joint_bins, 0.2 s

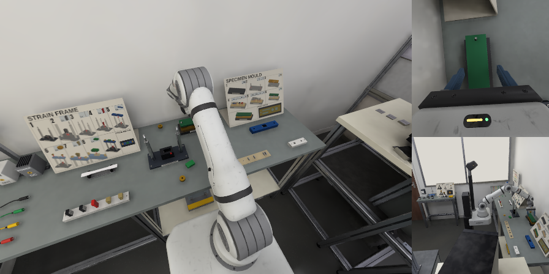R joints -3 53 75 -33 59 -68, 714 -73 93, -1 -47 -88, -100 1 1, 76. Torso joints 554. Base. Camera -1 124 734, 63 -22 -75, -33 -94 0

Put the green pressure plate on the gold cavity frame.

127 109 150 128 127 130 176 128 128 128 128
